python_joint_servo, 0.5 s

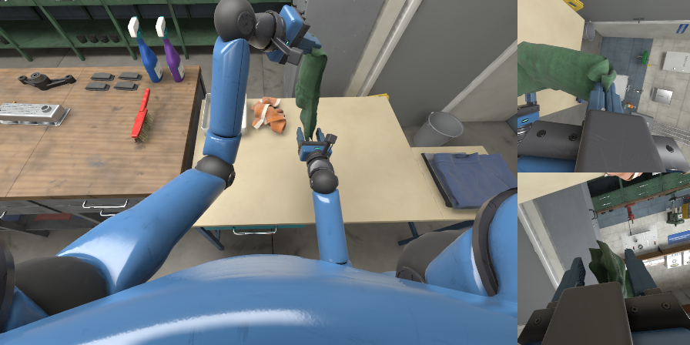R joints -2 -13 124 -6 -31 -169, 562 -213 1024, 98 -2 -19, 4 100 8, 60. L joints -25 49 102 36 -93 60, 603 -170 1304, 38 -82 -43, -1 -47 88, 5. Torso joints 688. Base. Camera 96 -4 1596, 48 -3 -88, -6 -100 0
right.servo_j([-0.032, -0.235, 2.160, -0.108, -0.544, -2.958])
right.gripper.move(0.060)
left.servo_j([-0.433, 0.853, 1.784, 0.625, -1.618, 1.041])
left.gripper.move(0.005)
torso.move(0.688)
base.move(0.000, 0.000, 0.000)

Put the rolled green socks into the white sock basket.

right.servo_j([-0.032, -0.225, 2.144, -0.112, -0.532, -2.960])
right.gripper.move(0.051)
left.servo_j([-0.433, 0.853, 1.784, 0.626, -1.616, 1.041])
left.gripper.move(0.000)
